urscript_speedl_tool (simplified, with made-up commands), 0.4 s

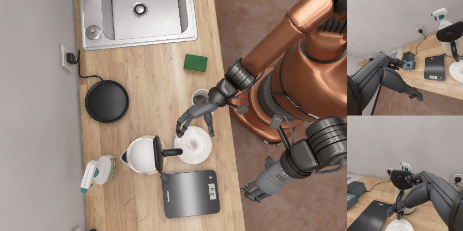R 72 784 52, -8 60 -80, -99 -14 -1, 81, tips 13 -10 103, 18 89 104, 3 90 105, -11 90 102. L 209 654 -56, 0 100 0, 63 0 78, 81, tips 13 10 103, 18 -89 104, 3 -89 105, -11 -90 102. Camera 1086, 1 99 14, 100 -1 0

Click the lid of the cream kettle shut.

right: speedl(in_tool([0.046, 0.010, 0.069, -0.25, 0.38, 0.36]), a=5)
right: rq_move(0)
right: set_thumb([0.000, 0.000, 0.000])
right: set_index([0.000, 0.000, 0.000])
right: set_middle([0.000, 0.000, 0.000])
right: set_ring([0.000, 0.000, 0.000])
left: speedl(in_tool([0.000, 0.000, 0.000, 0.00, 0.00, 0.00]), a=5)
left: rq_move(0)
left: set_thumb([0.000, 0.000, 0.000])
left: set_index([0.000, 0.000, 0.000])
left: set_middle([0.000, 0.000, 0.000])
left: set_ring([0.000, 0.000, 0.000])
